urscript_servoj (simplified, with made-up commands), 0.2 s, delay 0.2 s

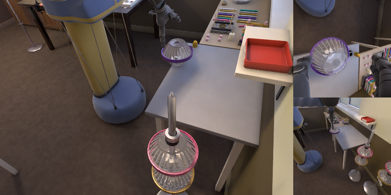R joints 98 41 -108 127 -49 -3 86, 608 -13 953, 5 45 -89, 4 89 45, 152, tips 0 -93 177, 15 90 178, -15 91 178. Torso joints 725. Base. Camera 1082 -972 1500, -42 56 -71, 85 51 -10
servoj([1.7135, 0.7150, -1.8937, 2.2083, -0.8594, -0.0560, 1.5011])
rq_move(0)
set_thumb([0.000, -0.093, 0.177])
set_index([0.015, 0.090, 0.178])
set_middle([-0.015, 0.091, 0.178])
set_torso([0.725])
set_base([0.000, 0.000, 0.0000])

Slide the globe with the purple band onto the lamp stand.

servoj([1.5692, 0.9277, -1.8795, 2.3157, -0.6380, -0.2244, 1.4679])
rq_move(1)
set_index([0.015, 0.091, 0.178])
set_base([0.000, 0.000, -0.0004])
